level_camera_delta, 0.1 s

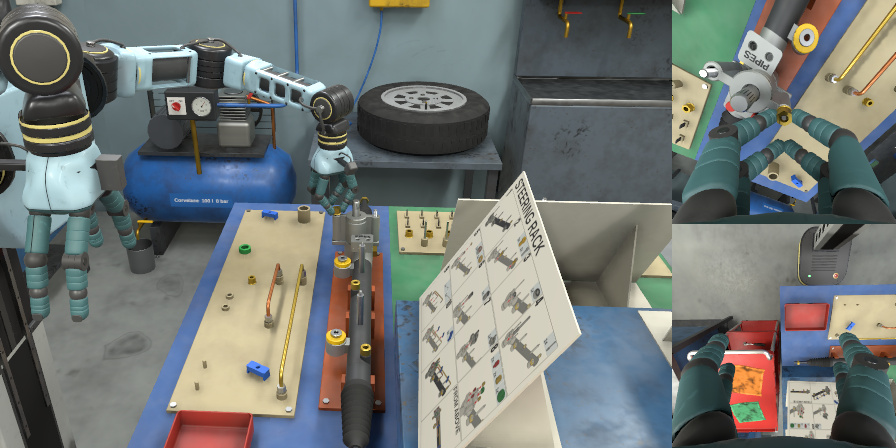R -252 346 548, 0 100 0, 6 0 100, 112, tips 19 -66 131, 19 66 131, -19 66 131, -19 -66 131. L -7 609 1220, 0 100 0, -89 0 -46, 10, tips 19 13 131, 19 -13 131, -19 -5 128, -19 6 128. Base. Camera 757, 0 47 88, 100 0 0

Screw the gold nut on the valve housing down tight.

R500500500 L494499495500448500506t500504500i500496500m500496500r500504500 B500500500
